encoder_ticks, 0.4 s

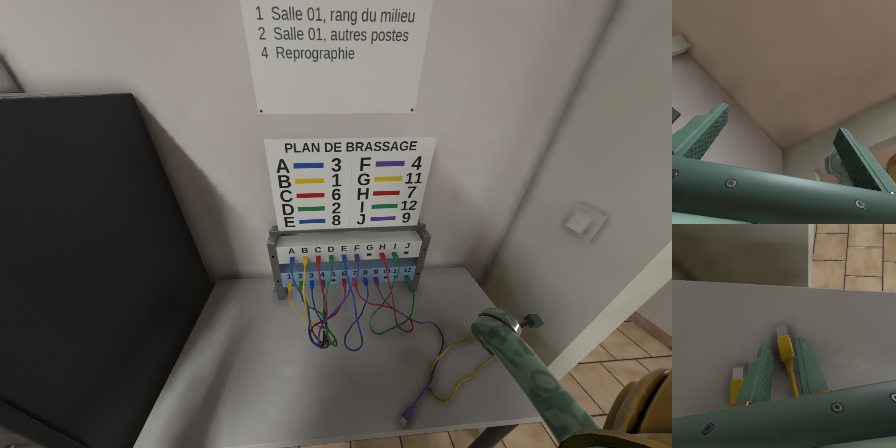R joints -18 26 25 104 24 -99 109, 242 -612 848, -1 -63 -77, -100 2 -1, 24. L joints -19 14 24 133 -143 -80 -82, 219 349 1302, 0 -14 99, -90 -44 -6, 110. Torso joints 408. Base. Head -25 32. Camera 124 -38 1467, 77 -36 -53, -42 -91 0
1849,2345,2329,3226,2319,919,3285,24,1826,2202,2327,3563,424,1142,1118,110,408,0,0,2048,1763,2412

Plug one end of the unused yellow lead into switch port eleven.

1848,2341,2292,3202,2236,956,3316,24,1826,2202,2327,3563,423,1142,1118,110,408,0,0,2048,1764,2412
